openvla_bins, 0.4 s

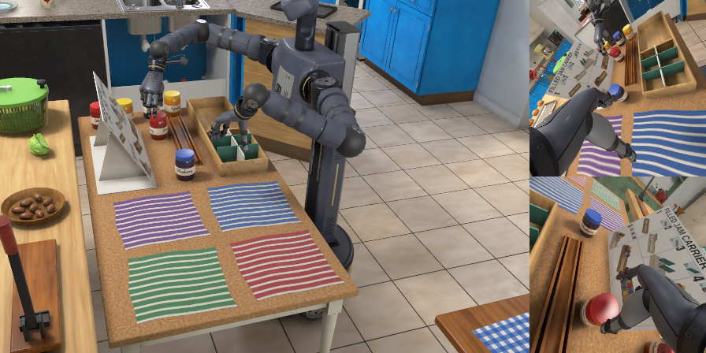R -408 -256 2119, -6 85 52, -15 50 -85, 90, tips 15 -6 124, 24 99 126, 6 99 125, -10 40 66, -21 39 59. L -98 -108 1745, -5 85 52, 70 40 -59, 96, tips 15 12 123, 21 -106 124, 4 -106 125, -13 -107 122, -28 -104 102. Base. Camera 1035, 5 -85 -52

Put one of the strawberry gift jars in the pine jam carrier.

129 123 136 128 128 128 239 128 128 128 128 128 128 128 128 128 128 128 128 128 128 128 128 128 128 128 128 128 255 128 128 128 128 128 128 128 128 128 128 128 128 128 128 128 128 128 128
